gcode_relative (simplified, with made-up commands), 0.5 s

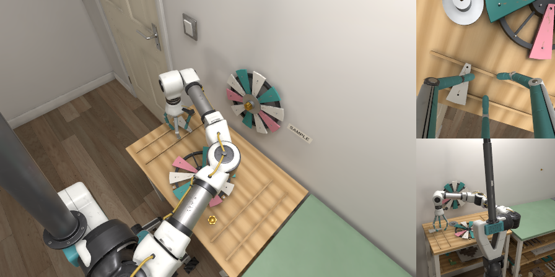R 550 206 46, -1 -2 -100, -98 19 1, 57, tips 0 -35 199, 31 17 199, -30 17 199. Camera 223 -313 867, 40 39 -83, 71 -71 1

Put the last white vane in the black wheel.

G91 G1 X43.0 Y51.1 Z-6.4 A-0.8 B-0.5 C-15.8 S57.4
